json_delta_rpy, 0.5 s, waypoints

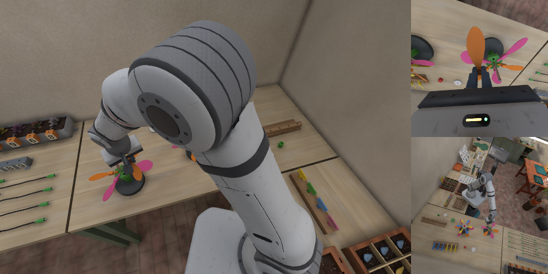R 258 498 222, 14 15 -98, -73 68 0, 8. Base. Head 11 53. Camera -5 165 801, 59 12 -80, 20 -98 0

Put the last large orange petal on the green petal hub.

{"arm": {"position": {"x": -20.7, "y": 30.9, "z": -69.8}, "rotation": {"roll": 0.5, "pitch": 0.4, "yaw": 9.3}, "grip": 0.06}, "base": {"forward": 0.2, "left": 0.0, "turn_left": 0.0}}
